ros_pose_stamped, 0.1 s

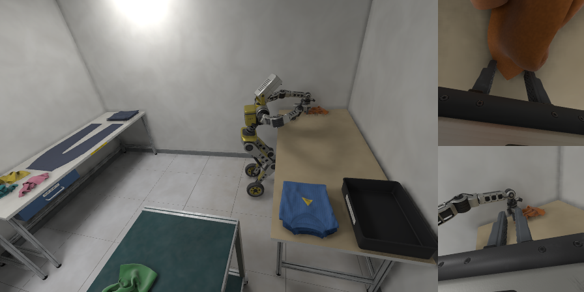R 418 -109 1120, 46 89 0, 89 -46 0, 15. L 604 321 815, 0 0 -100, 5 -100 0, 47. Base. Camera -172 -1970 1913, -11 84 -54, 99 5 -13
right_pose: {position: {x: 0.4184, y: -0.1089, z: 1.1200}, orientation: {x: -0.604, y: -0.368, z: -0.602, w: 0.369}}
right_gripper: {position: 0.0146}
left_pose: {position: {x: 0.6045, y: 0.3210, z: 0.8151}, orientation: {x: -1.000, y: -0.027, z: -0.001, w: 0.001}}
left_gripper: {position: 0.0475}
base: {forward: 0.0000, left: 0.0000, turn_left: 0.000}

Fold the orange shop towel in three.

right_pose: {position: {x: 0.4189, y: -0.1086, z: 1.1196}, orientation: {x: -0.605, y: -0.367, z: -0.603, w: 0.369}}
left_pose: {position: {x: 0.6044, y: 0.3208, z: 0.8122}, orientation: {x: -1.000, y: -0.024, z: -0.001, w: 0.002}}
base: {forward: 0.0000, left: 0.0001, turn_left: 0.000}
